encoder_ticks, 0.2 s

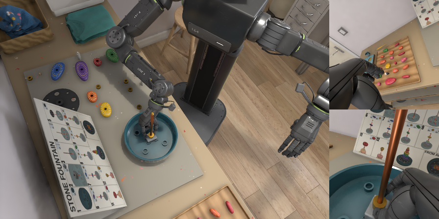R joints 52 26 -82 106 9 -78 121, 523 3 65, 26 43 -86, 88 -48 2, 12, tips 12 22 104, 12 57 106, 6 37 52, -8 36 47, -19 35 43. L joints -59 75 86 126 85 -81 22, 378 425 324, 0 0 -100, -100 0 0, 81, tips 13 10 103, 18 -89 104, 3 -90 105, -11 -90 102, -24 -88 86. Torso joints 741. Base. Camera 884 227 1068, -43 -21 -88, -55 83 7
2639,2339,1118,3250,2149,1162,3430,12,12,22,104,12,57,106,6,37,52,-8,36,47,-19,35,43,1379,2906,3022,3480,3019,1126,2293,81,13,10,103,18,-89,104,3,-90,105,-11,-90,102,-24,-88,86,741,0,0,2048

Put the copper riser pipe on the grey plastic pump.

2661,2386,1103,3254,2198,1294,3335,16,12,18,104,12,62,106,6,37,54,-8,36,47,-18,35,44,1379,2906,3022,3480,3019,1126,2294,81,13,10,103,18,-89,104,3,-90,105,-11,-90,102,-24,-88,86,741,0,0,2048
